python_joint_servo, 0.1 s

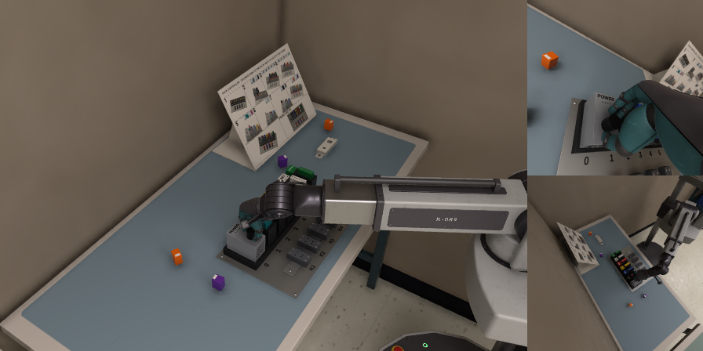R joints -10 88 96 -32 -68 63, 703 33 111, -1 1 -100, 70 -72 -1, 32, tips 15 24 122, 24 71 123, 6 71 122, -8 31 75, -18 31 68. Torso joints 698. Base. Camera 448 968 1142, 18 -74 -65, -97 -24 1
arm.servo_j([-0.175, 1.527, 0.096, -0.555, -1.194, 1.094])
arm.gripper.move(0.032)
arm.move_thumb(0.015, 0.024, 0.122)
arm.move_index(0.024, 0.071, 0.123)
arm.move_middle(0.006, 0.071, 0.122)
arm.move_ring(-0.008, 0.031, 0.075)
arm.move_little(-0.018, 0.031, 0.068)
torso.move(0.698)
base.move(0.000, 0.000, 0.000)

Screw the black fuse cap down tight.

arm.servo_j([-0.101, 1.525, 0.067, -0.321, -0.958, 0.566])
arm.move_ring(-0.008, 0.032, 0.078)
arm.move_little(-0.018, 0.032, 0.070)
